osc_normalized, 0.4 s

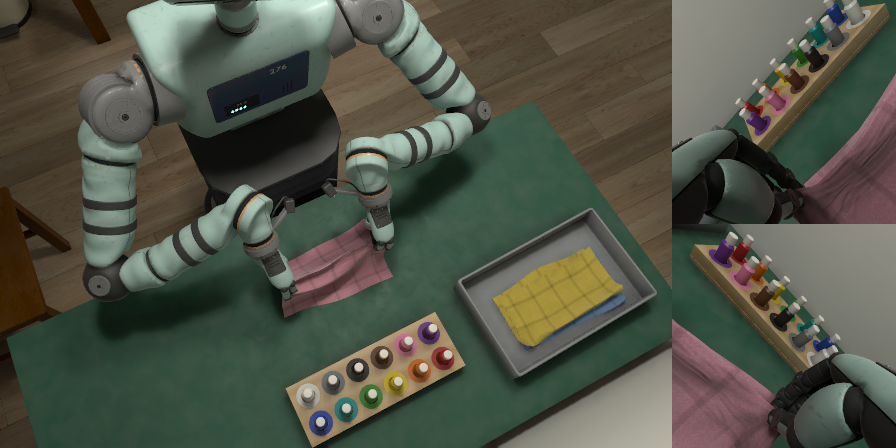R 387 -100 89, -1 0 -100, 100 -1 -1, 0, tips 15 44 100, 18 52 105, 4 46 103. L 389 105 85, -1 0 -100, -100 1 1, 0, tips 15 -39 102, 18 -47 106, 4 -37 100. Base. Camera 685 -153 1152, -32 17 -93, 45 89 1

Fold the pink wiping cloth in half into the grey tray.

[0.135, 0.067, 0.193, 0.003, -0.002, 0.024, 1.00, 0.000, 0.000, 0.000, -0.001, -0.007, -0.001, 0.000, 0.000, 0.000, 0.105, 0.063, 0.193, 0.005, -0.001, 0.033, 1.00, 0.000, 0.000, 0.000, 0.000, 0.000, 0.000, 0.000, 0.000, 0.000, 0.000, 0.000, 0.000]
